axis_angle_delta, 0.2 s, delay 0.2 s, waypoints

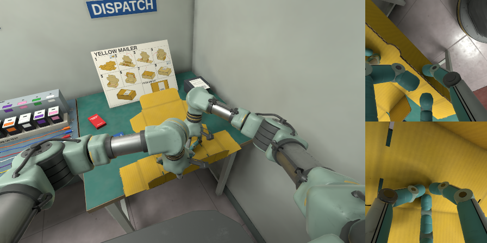R 538 -192 818, -17 19 -97, 6 98 18, 9, tips 0 -10 145, 12 7 147, -11 7 146. L 420 -114 866, 13 -11 -98, -98 10 -15, 11, tips 0 1 147, 17 -9 108, -17 -9 108. Base. Head -18 44. Camera 101 -26 1431, 69 -22 -69, -31 -95 0

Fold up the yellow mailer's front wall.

right position: -0.2 0.1 -1.1; rotation: 0.50 0.23 -0.83 1.0; gripper: 2.1; thumb: 0.0 -1.4 0.6; index: 0.0 0.0 0.0; middle: -0.6 0.1 0.2
left position: 4.6 0.6 -1.2; rotation: -0.80 -0.45 -0.40 0.1; gripper: 1.4; thumb: 0.0 -0.7 -0.4; index: 0.0 0.0 0.0; middle: 0.0 0.0 0.0
base: 0.0 0.0 0.0
